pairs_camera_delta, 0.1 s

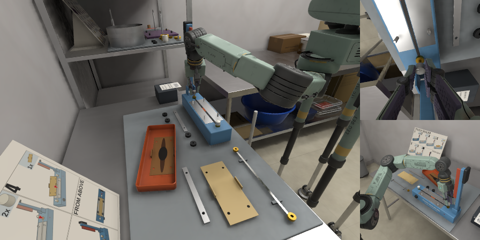R 68 -147 863, 4 62 78, -100 7 0, 17. Base. Camera 1281, -6 -83 -55

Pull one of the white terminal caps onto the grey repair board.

position x=+0 y=+2 z=-8 rotation rx=+0.0 ry=-0.4 rz=-0.3 grip=-17 | base forward=+0 left=+0 turn_left=+0.0
